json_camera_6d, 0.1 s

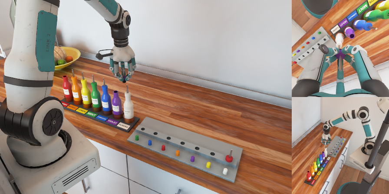R -98 -91 1037, 2 83 56, 46 -51 73, 21, tips 0 -18 146, 18 -6 146, 11 15 145, -11 15 145, -17 -5 145. Base. Camera 774, -1 -82 -57
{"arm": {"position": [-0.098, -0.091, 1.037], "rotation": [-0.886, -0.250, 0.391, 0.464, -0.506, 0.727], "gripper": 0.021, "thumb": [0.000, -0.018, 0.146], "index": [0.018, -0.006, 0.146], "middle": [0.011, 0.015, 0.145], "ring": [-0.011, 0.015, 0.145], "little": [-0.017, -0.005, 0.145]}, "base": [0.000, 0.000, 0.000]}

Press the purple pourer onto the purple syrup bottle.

{"arm": {"position": [-0.130, -0.079, 1.071], "rotation": [-0.886, -0.256, 0.387, 0.464, -0.506, 0.727], "gripper": 0.006, "thumb": [0.000, 0.002, 0.133], "index": [-0.009, 0.002, 0.127], "middle": [-0.004, -0.008, 0.126], "ring": [0.006, -0.008, 0.126], "little": [0.008, 0.003, 0.128]}, "base": [0.000, 0.000, 0.000]}
